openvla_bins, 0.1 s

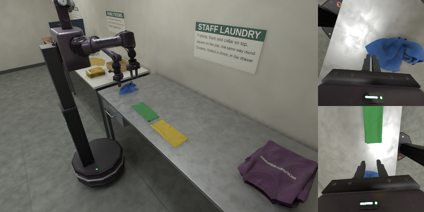R -215 -254 1583, 3 84 53, -80 34 -49, 34. L -400 -207 1840, 3 84 54, 44 -50 75, 5. Base. Camera 1693, -4 -84 -54

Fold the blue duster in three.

128 128 128 128 128 128 78 129 140 138 128 128 128 18 128 128 128
